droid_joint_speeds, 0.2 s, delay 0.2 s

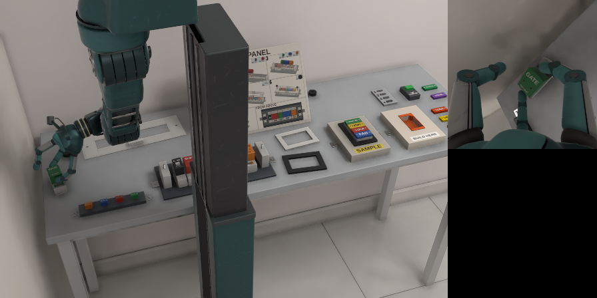R joints 85 25 44 81 -93 68, 318 -364 70, 66 13 -74, -73 -14 -67, 67, tips 0 -41 153, 36 21 152, -36 21 153. Torso joints 834. Base. Camera 140 968 1159, -21 -74 -64, -96 28 -2

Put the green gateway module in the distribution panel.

[0.00, 0.00, -0.01, 0.00, 0.00, 0.00, 0.56, 0.000, 0.015, 0.000, -0.010, -0.008, 0.000, 0.010, -0.008, 0.000, 0.000, 0.000, 0.000, 0.00]
